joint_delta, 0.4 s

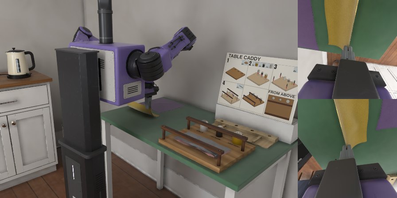R joints 113 0 52 102 -54 -59 20, 387 38 75, 0 0 -100, 99 -14 0, 2. L joints 122 50 33 121 -70 -63 -21, 411 236 74, 0 0 -100, -99 13 0, 2. Torso joints 778. Base. Camera -708 -903 567, 73 62 -29, 65 -76 1

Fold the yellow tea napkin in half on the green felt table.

R490456481544433556580501 L486529453564390534560501 B500500500
